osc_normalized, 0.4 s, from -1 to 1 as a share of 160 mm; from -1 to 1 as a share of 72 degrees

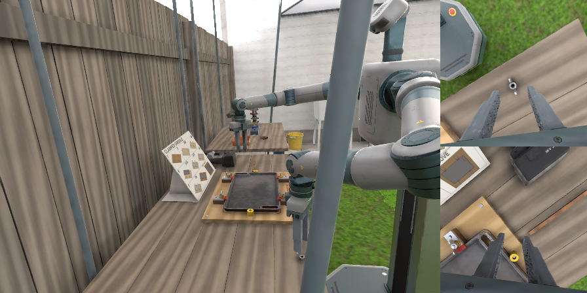R 666 -363 934, 0 0 -100, -71 -70 1, 35. L 409 369 844, 0 0 -100, 38 92 0, 53. Base. Camera 487 1111 1372, 20 -94 -27, -98 -18 -8

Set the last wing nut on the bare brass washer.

[0.000, 0.000, 0.000, 0.000, 0.000, 0.000, 0.45, -0.002, -0.002, -0.007, -0.002, 0.002, 0.001, 0.17, 0.000, 0.000, 0.000]
